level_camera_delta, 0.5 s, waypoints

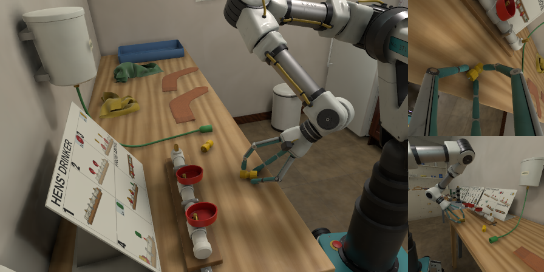R 108 564 689, -67 72 16, -16 -34 93, 41, tips 0 -27 200, 23 13 200, -24 13 200. Base. Camera 587, -3 53 85, 100 6 0

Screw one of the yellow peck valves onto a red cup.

R500507500500500500473t500511498i488493497m512493497 B500500500
